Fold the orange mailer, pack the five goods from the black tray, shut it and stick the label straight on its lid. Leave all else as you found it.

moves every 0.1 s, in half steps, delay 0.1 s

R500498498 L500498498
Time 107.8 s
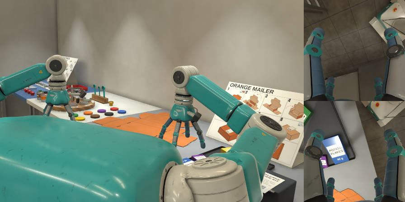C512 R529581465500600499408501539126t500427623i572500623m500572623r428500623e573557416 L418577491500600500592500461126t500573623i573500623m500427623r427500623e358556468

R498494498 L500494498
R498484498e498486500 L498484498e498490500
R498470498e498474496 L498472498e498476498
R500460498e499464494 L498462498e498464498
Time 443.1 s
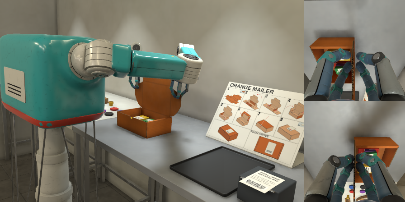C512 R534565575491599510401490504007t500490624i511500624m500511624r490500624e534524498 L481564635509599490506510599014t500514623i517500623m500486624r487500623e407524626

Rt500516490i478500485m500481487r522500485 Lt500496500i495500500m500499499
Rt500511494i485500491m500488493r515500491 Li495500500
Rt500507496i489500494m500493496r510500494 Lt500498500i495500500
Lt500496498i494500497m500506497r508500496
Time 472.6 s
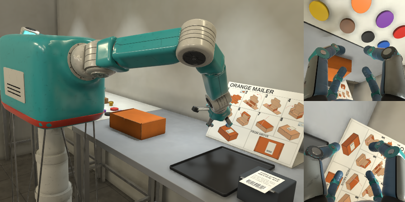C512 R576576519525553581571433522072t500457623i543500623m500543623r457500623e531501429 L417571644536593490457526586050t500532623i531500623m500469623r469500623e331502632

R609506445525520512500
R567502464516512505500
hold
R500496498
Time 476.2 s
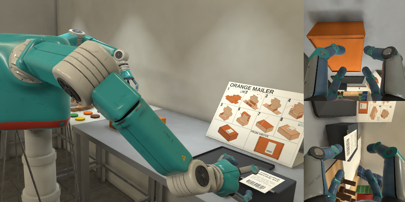C512 R564587413573527563561432459062t500463623i538500623m500538623r462500623e474517377 L472571617526593473506526596050t500532623i531500623m500469623r469500623e391502648

R515540507516500481500t500505500i495500500m500495500r506500500
R521526516509500489500t500505500i495500500m500495500r506500500 L496496500
R526514522505500494500t500505500i495500500m500495500r506500500
R530502527t500505500i495500500m500495500r506500500
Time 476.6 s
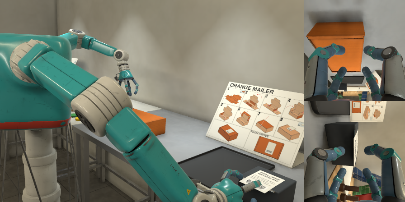C512 R569595416574511566553430452050t500469623i532500623m500532623r468500624e479534384 L472571617526593473505526596050t500532623i531500623m500469623r469500623e390502648

R528498525t500505500i495500500m500495500r506500500
R517496514500502500500t500505500i495500500m500495500r506500500 L500496498
Rt500505500i495500500m500495500r506500500
R498498496t500505500i495500500m500495500r506500500
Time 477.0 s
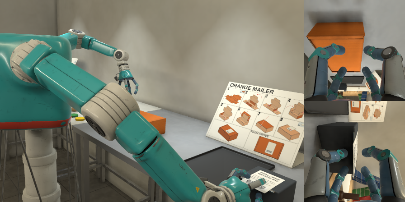C512 R574595420575511566552430452038t500475623i527500623m500527623r475500624e483538389 L472571617526593473505526596050t500532623i531500623m500469623r469500623e390502648

R496498496t500505500i495500500m500495500r506500500
Rt500505500i495500500m500495500r506500500
Rt500505500i495500500m500495500r506500500
Rt500505500i495500500m500494500r506500500
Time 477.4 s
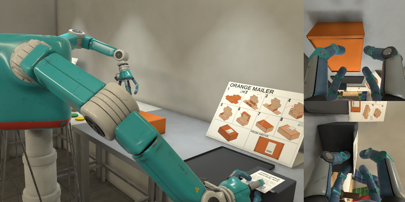C512 R574595420575511565552430452027t500481623i521500623m500521623r482500624e483538389 L472571617526593473505526596050t500532623i531500623m500469623r469500623e390502648

Rt500505500i495500500m500494500r506500499
Rt500505500i495500500m500494500r507500499
Rt500505500i495500500m500494500r506500500
Rt500505500i495500500m500494500r504500500
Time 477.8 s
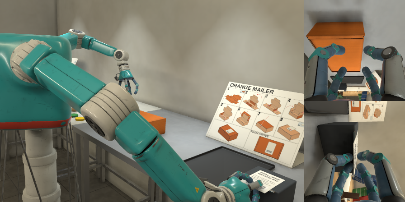C512 R574595420575511565552430452014t500487623i516500623m500515624r488500623e483538389 L472571617526593473505526596050t500532623i531500623m500469623r469500623e390502648

Ri495500500m500494500
Ri494500500
Rt500505497i492500496m500492496r508500496
Rt500501500i497500500m500498499r501500500
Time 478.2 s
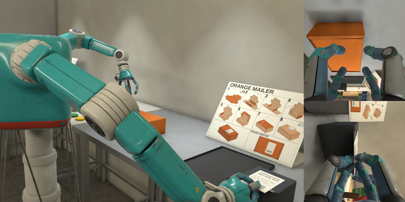C512 R574595420575511565552430452005t500491623i510500624m500509624r491500623e483538389 L472571617526593473505526596050t500532623i531500623m500469623r469500623e390502648

R498494500i499500500
R498482502495500506500
R500466502491500511500
R502458504487500515500i499500500e501432484
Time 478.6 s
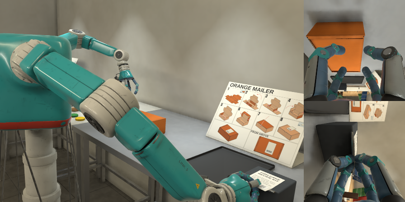C512 R574593420575514565554430453004t500491624i509500623m500509623r491500624e483535388 L472571617526593473505526596050t500532623i531500623m500469623r469500623e390502648

R500454502485500517500
R502452502484500519500t500501499r502500498
R502450502482498523500
R503446506480498524500
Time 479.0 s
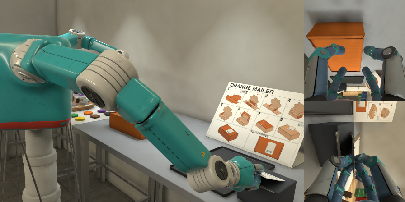C512 R574584421572531562563433461004t500491624i509500624m500509623r491500624e482521385 L472571617526593473505526596050t500532623i531500623m500469623r469500623e390502648

R505444508480500524500 L500498500
R509440511480500524500r502500499
R513438511478500524500t500502499
R515436515478500524500e520422548
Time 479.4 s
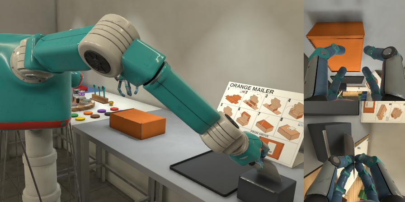C512 R576573422564553556575440471004t500491623i509500624m500509623r491500623e483504387 L472571617526593473505526596050t500532623i531500623m500469623r469500623e391502648

R517438515480500522500r503500499e518434550
R511460509487500515500i499500499e513462535
R502484502
Rr503500499
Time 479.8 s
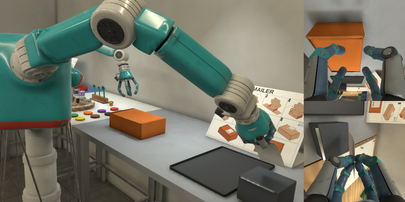C512 R579563425556567549582447478004t500491623i509500623m500509623r491500623e486491396 L472571617526593473505526596050t500532623i531500623m500469623r469500623e391502648

hold
hold
Rt500502499r503500499
R493498515i498500499
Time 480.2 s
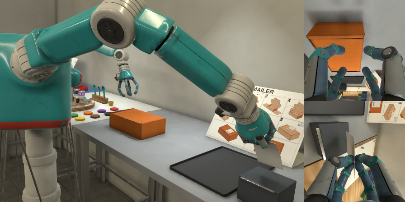C512 R579563425556567549582447478004t500491623i509500623m500509623r491500623e486490396 L472571617526593473505526596050t500532623i531500623m500469623r469500623e391502648

R477496556500500502500e496482504
R462494593498500504500t500503499m500498499e495470512
R457492607498498502500e500464524
R457494607498498502500r504500498e507464537
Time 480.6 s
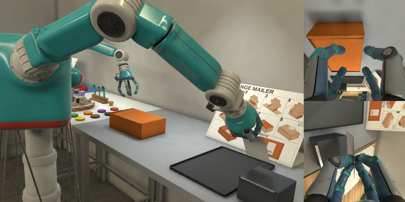C512 R573563438555568548583448479004t500492623i509500623m500509623r491500624e486487397 L472571617526593473505526596050t500532623i531500623m500469623r469500623e391502648

R457494607498498504500
R457496605496498504500
R457494607r502500499
R457496605498498502500i497500499r501500500
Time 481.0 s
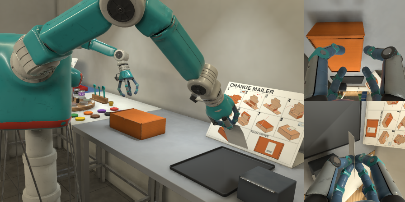C512 R565563461553570548584449481003t500492623i509500623m500509623r492500623e487479406 L472571617526593473505526596050t500532623i531500623m500469623r469500623e391502648

R457494605498496504500
R457494605
R457494605498498502500r500500499e511488563
R457494605498498504500t500502499e511496561
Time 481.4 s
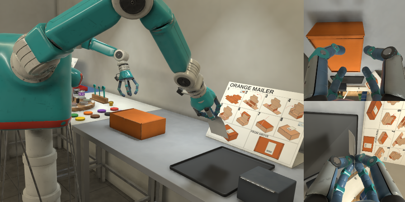C512 R555562484551572547585451483003t500492623i509500623m500509623r491500624e490474420 L472571617526593473505526596050t500532623i531500623m500469623r469500623e391502648

R457494605498498504500m500497499e511500561
R455496604498498502500e513506559
R455496606498498502500r501500500e513514557
R457494605498498504500e508512567
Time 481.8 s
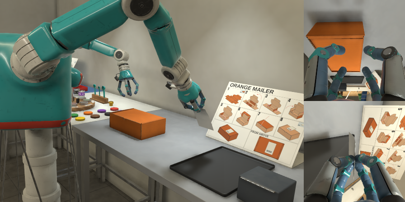C512 R546562507549574547586452485003t500492623i508500623m500508623r491500623e492474434 L472571617527593473505526596050t500532623i531500623m500469623r469500623e390502648

R457496603498498504500e499504580
R455494601e493502584
R452496596500498500500t500501499e489504577
R446496590502498498500m500498498r502500500e490510567
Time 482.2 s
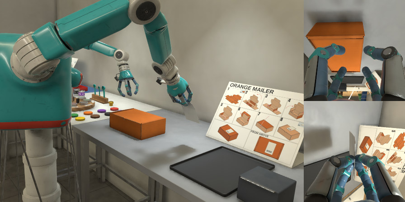C512 R537562529547576546588454487003t500492623i508500623m500508623r491500623e492475450 L472571617526593473505526596050t500532623i531500623m500469623r469500623e391502648

R441500581504500496500e493516558
R435504575506500495500e496522550
R430504566509498493500e496524544
R425506560509498491500
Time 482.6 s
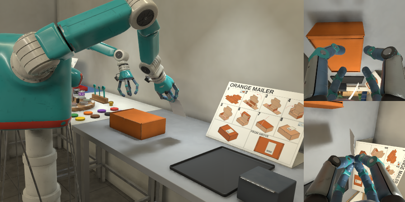C512 R524562547549573549586451486003t500492623i508500623m500508623r491500624e491478463 L472571617526593473505526596050t500532623i531500623m500469623r469500623e391502648

R423508558509500491500r502500499e505542537
R423508558511500489500t500502500e509558537
R423510556511500489500e509568535
R421508555511500489500e503572540
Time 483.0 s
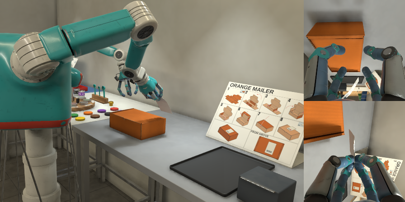C512 R508565560554565554583446483003t500492623i508500623m500508623r491500624e491486472 L472571617527593473505526596050t500532623i531500623m500469623r469500623e390502648

R423508556511500489500m500497499r502500498e496578546
R423508556511500489500m500497500e490584547
R423508556511500491500e477570552
R434508546509500493500t500501499e472556550
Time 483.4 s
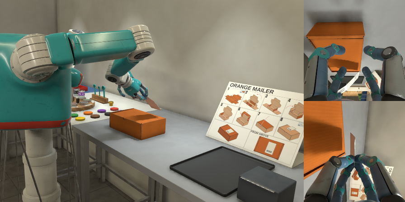C512 R491567572558557558578442478003t500492624i508500623m500508623r491500623e490503481 L472571617526593473505526596050t500532623i531500623m500469623r469500623e390502648

R462502527505500494500i497500498e481532529
hold
Rt500501499
R500498498r503500499
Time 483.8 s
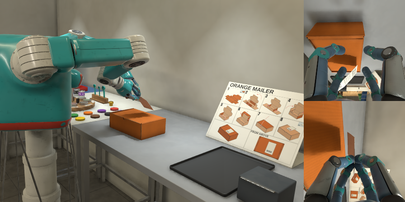C512 R485567577560553560576440477003t500492623i508500623m500508624r491500623e486510488 L472571617527593473505526596050t500532623i531500623m500469623r469500623e390502648

hold
Rm500498498
Ri497500499
R500500498
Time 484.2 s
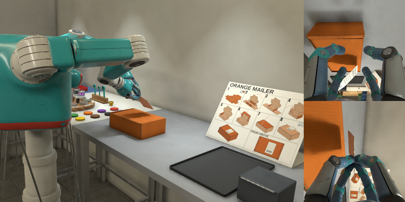C512 R485568577560553560576440477003t500492623i508500623m500508623r491500623e486510488 L472571617527593473505526596050t500532623i531500623m500469623r469500623e390502648

hold
hold
hold
R496514498502500498500r503500498 L512502481506500505500
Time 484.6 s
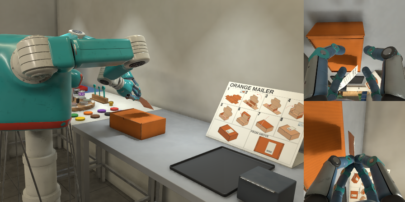C512 R485568577560553560577440477003t500492623i508500623m500508623r491500623e486510487 L472571617526593473505526596050t500532623i531500623m500469623r469500623e390502648

R494530495504498496500e507554493 L525506464509500509500
R496534496504498496500m500498499e507562491 L532508457511500511500
R498528496504500498500e503550492 L532508459511498511500
R494524495e501538494 L530510460511498511500
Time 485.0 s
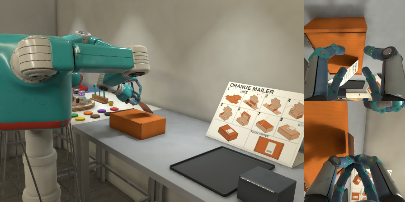C512 R484574576560551562576439476003t500492623i508500623m500508623r491500623e487518486 L477573610520596479504521598050t500532623i531500623m500469623r469500623e399504647

R492520495e498530498 L530508458511500509500
R491520493r504500499e498524498 L530508456513500511500
R489520491 L530508458513498511500
R489520489 L530508458511498509500
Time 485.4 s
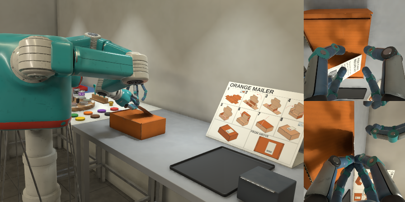C512 R483579575561550562575439475003t500492623i508500623m500508623r491500623e487525485 L484576601512599488501512599050t500532623i531500623m500469623r469500623e414505643

R489520489e499530494 L530510458511500509500
R491522491e499536490 L530508458511500511500
R491524491e497536492 L528510460511500511500
R493524493t500502500m500498500 L523516466509500509500
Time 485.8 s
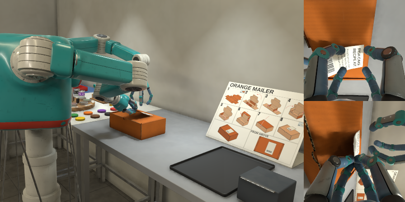C512 R481584573561550562575439475003t500492623i508500623m500508623r492500623e487531484 L490578593504600496500504600050t500532623i531500623m500469623r469500623e429507635

R493522493 L514522473505500506500
R494512495 L506530480504498502500
Rt500502499 L497536488
L495534494500500500500
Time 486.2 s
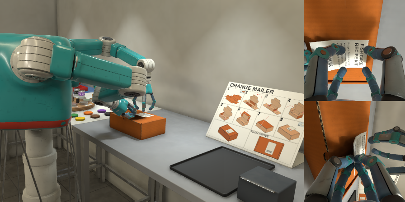C512 R480588572561550562575439475003t500492624i508500623m500508624r492500624e486535483 L493584588500600500499500600050t500532623i531500623m500469623r469500623e437510629

Rm500498499r504500498 L494528495
L496524498
Rm500498498r504500497 L498518500
L496516500
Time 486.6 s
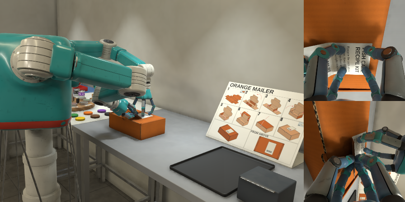C512 R480588572561550562575439475003t500492624i508500623m500508624r492500624e486535483 L493589587500600500499500600050t500532623i531500623m500469622r470500622e438514628

R498498500t500502498 Lr498500501
Li499500500m500500501r499500501
Lt500495499i492500498m500507499r506500499
Rt500497499i501500499m500502499r499500498 Lt500490498i485500496m500514497r513500497
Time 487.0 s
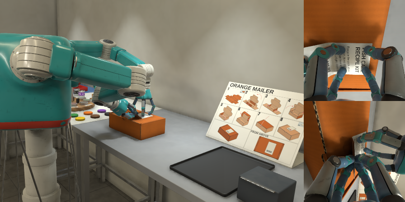C512 R480589572561550562575439475003t500492623i508500623m500508623r492500623e486536483 L493590587501600500499500600050t500532623i531500623m500469622r470500622e438514628

Rt500488498i511500498m500512499r489500498 L496514502t500488497i483500495m500518495r517500495
R498494500t500485498i514500498m500514499r487500498 L496512502t500491498i491500497m500512497r510500497
R496492498t500484500i512500500m500511501r485500500 L496508498t500500501i501500500m500501500r500500501
R496492498t500484504i506500502r484500503 L496504498t500506503i507500503m500494503r493500503
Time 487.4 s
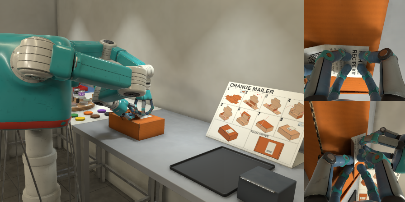C512 R480588572560550562576439475021t500484620i517500621m500518622r487500619e486536483 L493591587500600500499500600022t500519619i516500618m500484618r484500618e438514628

Rt500498503m500501502r488500503 Lt500508503i509500503m500491503r491500503
Rt500503502m500500501r491500503 Lt500508503i508500503m500491503r491500503
Rr492500503 Lt500508503i508500503m500491503r491500503
Rr492500504
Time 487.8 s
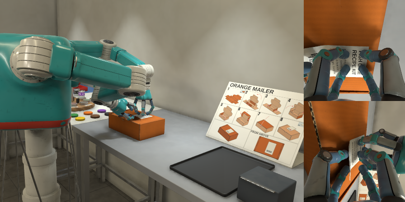C512 R479588572560550562576439476030t500478623i521500623m500521623r479500621e486535483 L493590587500600500499500600031t500523620i522500620m500479620r479500620e438514628

R504498496t500502499i495500498m500495498r495500502 Lt500506502i507500502m500493502r492500502
R495498488t500509496i486500493m500485493r508500497 L498508502t500506502r493500502
R486498479t500514493i478500488m500478488r518500491e503514488 Lm500494502
R478496474t500512494i483500491m500483491r519500492e504526482 Li505500501m500494502
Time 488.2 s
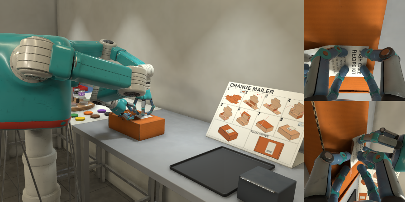C512 R478588570560550562575439475015t500484621i513500620m500513620r480500621e486535483 L493590587500600500499500600037t500526621i526500622m500475621r475500621e438514628

R480494472t500493503i511500505m500512505r495500504e506520482
R495486465496500504500t500489506i514500507r489500507 Lr495500502
R514474455491500507500
R537462443487500511500t500496502e543460445
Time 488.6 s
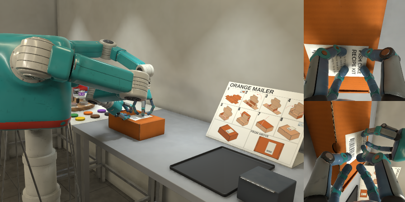C512 R476586563559552561577440477021t500482622i517500622m500517622r482500622e488538479 L493590587500600500499500600038t500526621i528500622m500475621r475500621e438514628

R554456434485500515500e548448430 Le502498498
R562456429485500515500e547444416 Lr495500502
R566460427485500515500e540444411 L496508500
R568464428487500513500e530452408 L490508495
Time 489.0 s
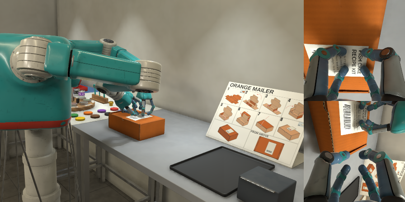C512 R487577549553564555582446483027t500480623i521500623m500521623r480500623e498528464 L493590587500600500499500600038t500526621i528500622m500475621r475500621e439513628

R571468426489500511500e522454404 L483508488
R571474424491500509500e514454403 L477510482
R569474426491500507500 L474510480
R569474426491500507500 L474510480
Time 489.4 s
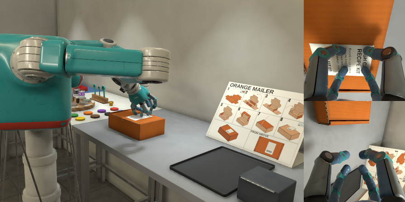C512 R502572532548573549587452487028t500480623i521500623m500521623r480500623e503518443 L491590584501600500499500600044t500531623i529500622m500473622r471500622e438513628

R571476426491500507500 L474510480
R573476424491502507500e487458419 L474510480
R573474424491502507500e482456424 L474510480
R571474426491500507500e480462432 L474510480
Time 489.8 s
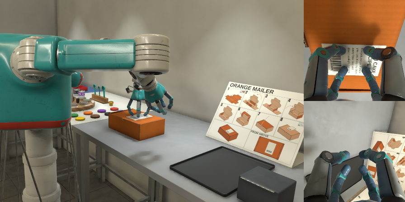C512 R518567516544578544589456489028t500480623i521500623m500521623r480500623e502509424 L487590580501600500499500600045t500531623i530500622m500472622r470500622e438512628

R566478429493500507500e479474442 L475510482
R540484455495500506500e485480463 L483510488
R514494483498500502500 Lt500501501i502500501m500497501r499500502
R500496500 Lm500496501
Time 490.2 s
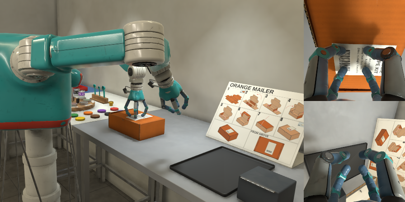C512 R529563504540582541591460491028t500480623i521500623m500521623r480500623e498503412 L484590578502600500499500600046t500531623i530500622m500471622r469500622e438512628

hold
Lt500502500r499500502
hold
R500498502
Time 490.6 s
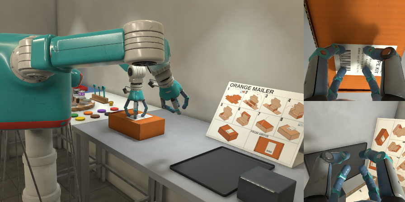C512 R529563504540582541591460491028t500480623i521500623m500521623r480500623e498503412 L484590578501600500499500600050t500531623i532500623m500468623r469500623e438512628

Lt500502500m500501500
Lr499500502
hold
Lr498500502
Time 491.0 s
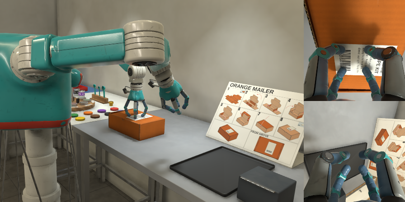C512 R529563504540582541591460491028t500480623i521500623m500521623r480500623e498503412 L484590578502600500499500600051t500533623i532500623m500468623r469500623e438512628

Lt500499500
Rt500492500i508500500m500508500r491500500 L492496501t500508500i509500500m500491500r488500501
Rt500483500i517500500m500517500r483500500 L488476503t500511500i513500500m500487500r482500501
Rt500478500i522500500m500522500r477500500 L485458513498500500500i511500500r481500500
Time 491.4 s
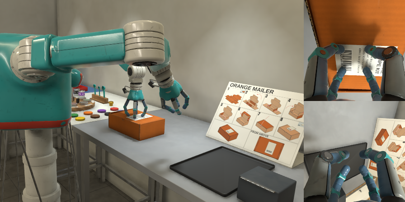C512 R529564504540582541591460491035t500476623i524500623m500524623r476500623e498503412 L483589578500600500499500600058t500536623i535500623m500465623r464500624e438512628

L476450522496500498500r493500499
L465452533496500496500t500502500r501500499
L454456542495500494500m500499500
L445460551491500493500r503500500
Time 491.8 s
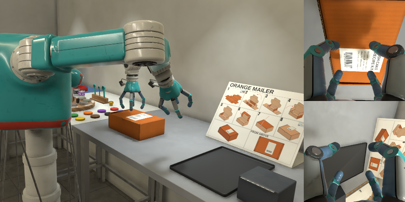C512 R529563504540582541591460491072t500457623i543500623m500543623r457500623e498503412 L478580583503600498499502600074t500544623i543500623m500456623r453500623e431507634

L437462561491500493500
L434462565491500491500r501500500
L432462562491500491500
L432464562491500493500
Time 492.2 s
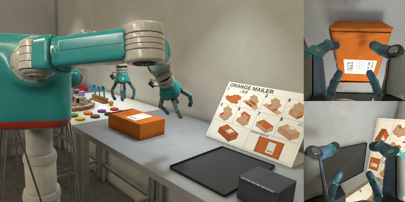C512 R529563504540582541591460491074t500456623i543500623m500543623r456500623e498503412 L465572596510599491500509600075t500544623i544500623m500456623r455500623e409501644

L434464563491500493500
L434464565491500491500
L434462565491500491500
L448470548493500493500
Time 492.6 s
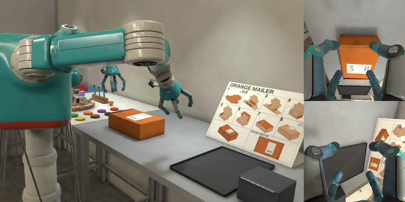C512 R529563504540582541591460491074t500456623i544500623m500543623r456500623e498503412 L451564610516597484501516599075t500544623i544500623m500456623r455500623e381496647

L476484522
R500498500 L495496506
hold
hold
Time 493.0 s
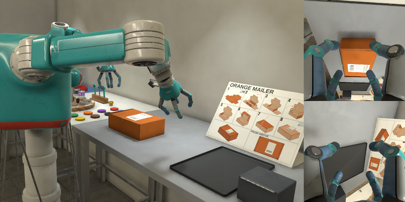C512 R529563504540582541591460491074t500456623i544500623m500543623r456500623e498503412 L446561615519597482501518598075t500544623i544500623m500456623r455500623e369493644

hold
hold
R498496498
hold
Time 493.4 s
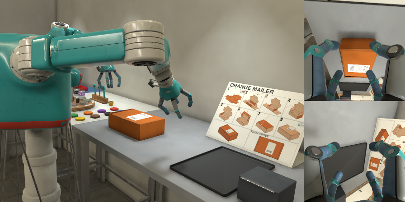C512 R529563504540582541591460491074t500456623i544500623m500543623r456500623e498503412 L446562615518597482501518598075t500544623i544500623m500456623r455500623e369493644

hold
hold
hold
hold
